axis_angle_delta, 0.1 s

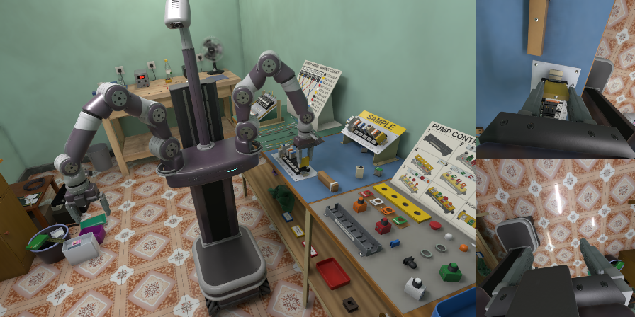R 240 -496 140, 0 0 -100, 0 -100 0, 94. L 168 421 89, 0 -2 -100, -1 -100 2, 45. Base. Camera 1147 -147 776, -84 21 -51, 30 95 -10

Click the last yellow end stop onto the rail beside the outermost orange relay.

right position: 0.0 0.0 0.0; rotation: 0.06 -1.00 -0.01 0.1
left position: 0.0 0.1 -0.7; gripper: 3.5
base: 0.0 0.0 0.0
